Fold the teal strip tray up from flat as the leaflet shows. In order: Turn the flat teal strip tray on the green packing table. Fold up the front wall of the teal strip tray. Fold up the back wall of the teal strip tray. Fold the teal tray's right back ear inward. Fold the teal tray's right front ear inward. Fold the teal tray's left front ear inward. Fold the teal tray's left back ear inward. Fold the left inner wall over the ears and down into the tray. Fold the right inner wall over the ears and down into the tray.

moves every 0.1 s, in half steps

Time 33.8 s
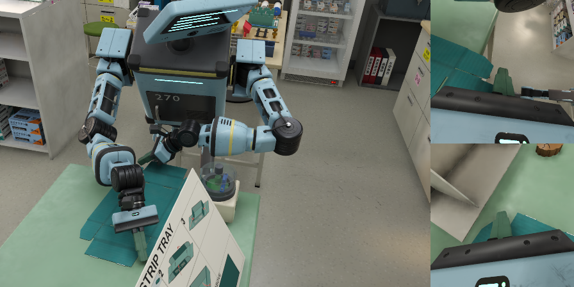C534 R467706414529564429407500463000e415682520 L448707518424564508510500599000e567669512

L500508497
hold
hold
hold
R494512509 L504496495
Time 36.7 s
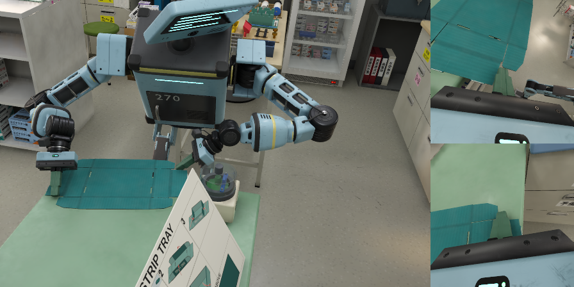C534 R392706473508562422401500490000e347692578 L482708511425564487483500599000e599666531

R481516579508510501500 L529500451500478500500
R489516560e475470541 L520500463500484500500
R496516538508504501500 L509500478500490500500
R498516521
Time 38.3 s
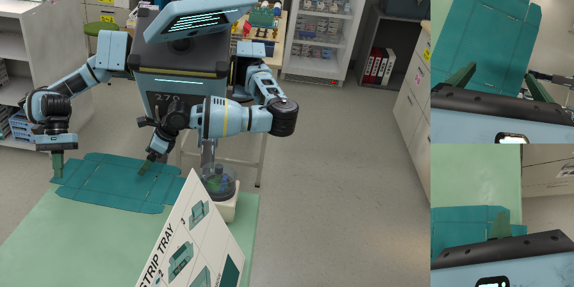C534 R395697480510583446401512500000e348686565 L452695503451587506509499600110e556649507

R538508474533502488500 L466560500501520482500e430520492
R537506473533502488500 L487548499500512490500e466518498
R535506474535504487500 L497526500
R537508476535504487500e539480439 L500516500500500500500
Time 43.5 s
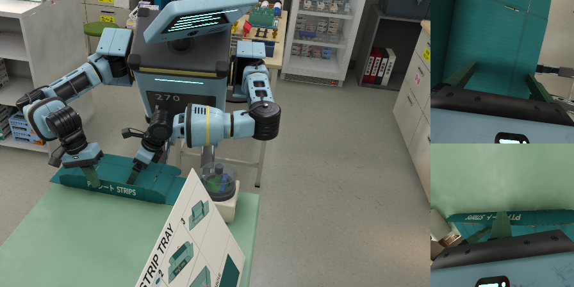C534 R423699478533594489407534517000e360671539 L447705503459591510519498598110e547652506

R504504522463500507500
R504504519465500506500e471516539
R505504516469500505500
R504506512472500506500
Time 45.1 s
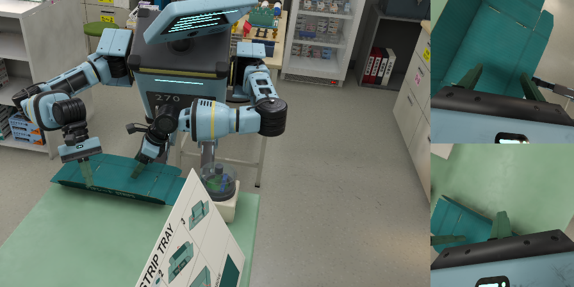C534 R422691468528586458410508456000e356669543 L447700502451587499497499600082e551648506

R491480477492476513500 L493472483497466512500
R495486486494484509500 L491474482497468512483
R498490491496490505500 L493482483497476510500
L493490488499484506500
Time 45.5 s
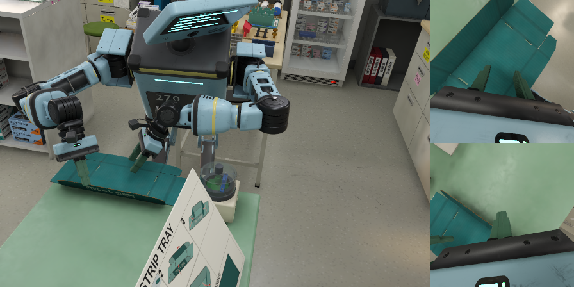C534 R420688464528587458417500444000e357666541 L445695498445582485473500596050e553646507

L497496492500492503500
L499498498
hold
hold
B499499499
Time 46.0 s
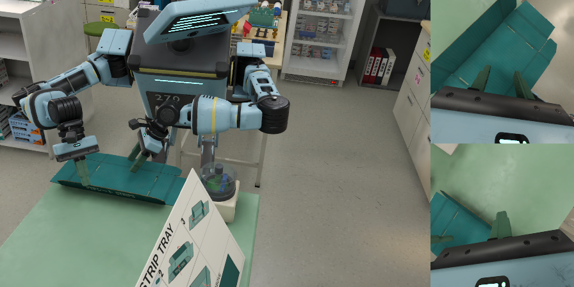C534 R420688464528587458417500444000e357666541 L445694497445582484471500596050e553646507

B492495495
B480488487
B467481478
B457476471
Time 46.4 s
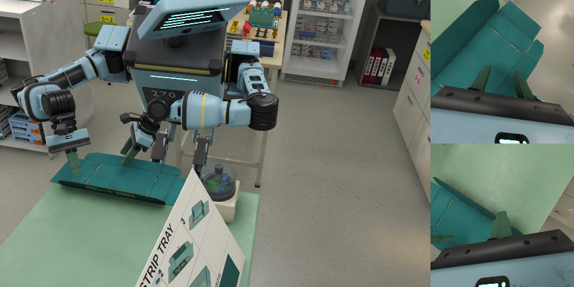C534 R408688477526587457415500448000e351666553 L435694509444582486476500597050e545646512

B453474469
B455475471
B463479476
L502502496500498500500 B476486483
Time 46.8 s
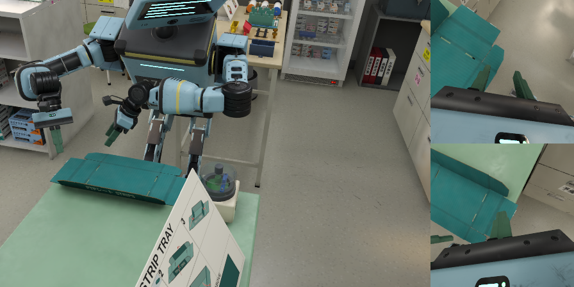C534 R388687503523586455411500455000e337666584 L417694533443582490484500599050e527646526

B490494492
hold
hold
hold
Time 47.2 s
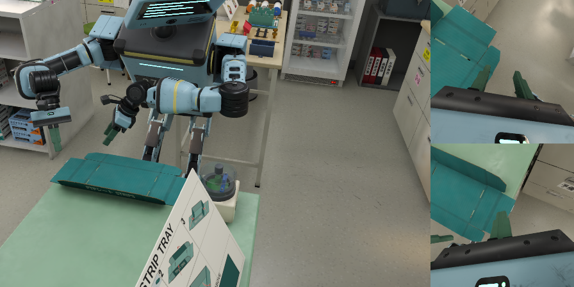C534 R388688504522587455410500456000e335666589 L417695533443582491484500599050e524646528

L498498504
R500500503
hold
hold
hold
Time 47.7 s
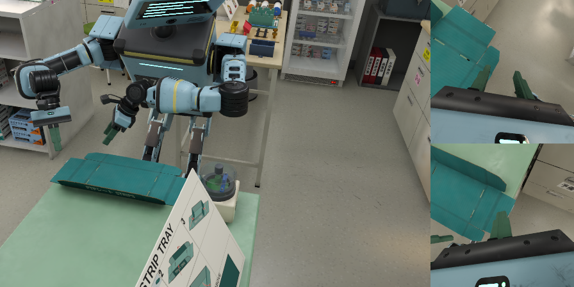C534 R388688504522587455410500456000e335666589 L416694534443582491484500599050e524646528

R521504495500498500500 L519504499498492504489
R548508487501494502500 L540510498498482507469
R575512480501490502500 L562518494495474511500
R591514478503488500500 L576522492494468512471
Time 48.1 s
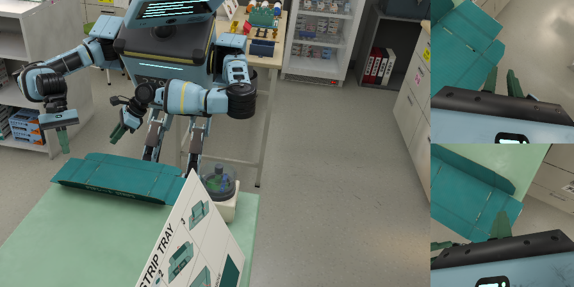C534 R394689503523587456412500453000e340668583 L422696533442580484475501597022e532649529

R595516477504488502500 L581524492495466514500
R594516476502488503500 L580524494495466514500e575538517
R594526476501488502500 L577530493493464515500e570544521
R586538479503488500500 L568538492492466513500e557554523
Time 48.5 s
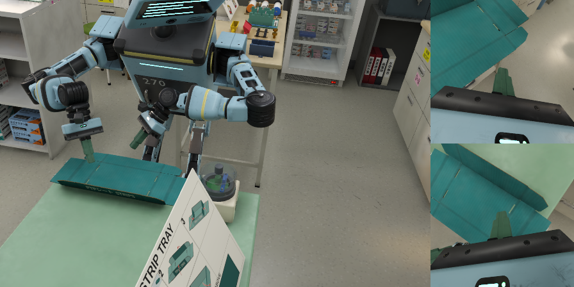C534 R417694497526588461417500444000e353669571 L442702531440571463448501585000e549657532

R563554484503488500500 L542554489495474511500e533560521
R539564489501490502500 L513564483498480507500e508560514
R516550495501494502500 L495550474e495538506
R504530499 L491526472e496512501
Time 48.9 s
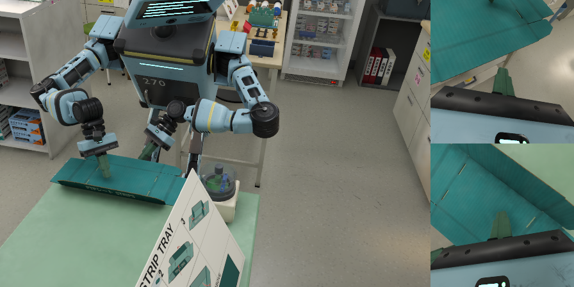C534 R427705494528589465421500438000e360674568 L447714528443567453436500577000e553669535

R500516500 L496506478e500498500
R500512500 L498500491498500501500e500498500
R498514501 L498498491
R498516501 L498494487
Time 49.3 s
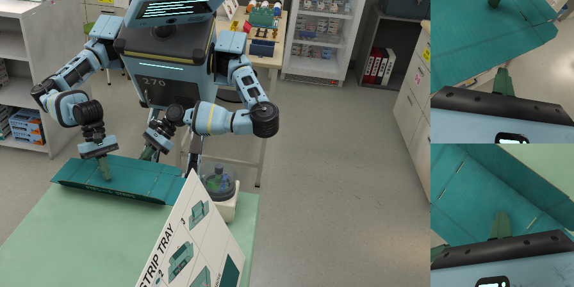C534 R427706494528589464421500438000e360674568 L446714524443567452436500577000e553668535

L497476490
L500460497
L499454496
L498456487502500499500
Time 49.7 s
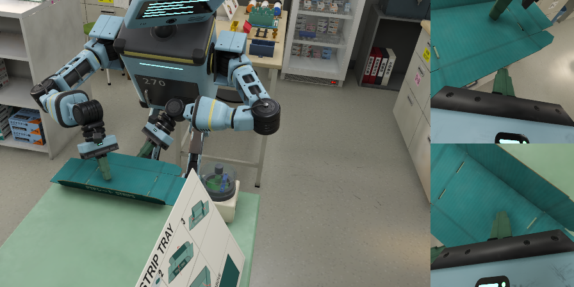C534 R427707494528589463421500438000e360675568 L446707523443567452436500577000e553664535

L493458478503498498500e493460490
L493464470504496495500e487456489
L492474466507494490500
L492482462511492485500
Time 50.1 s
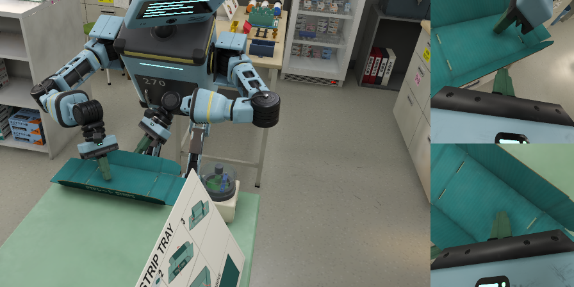C534 R427707494528589463421500438000e360675569 L445700518447571453434500575000e550656533

L490492460515490484500
L490498463515490484500
L492504466514490485500
L492510469511492487500
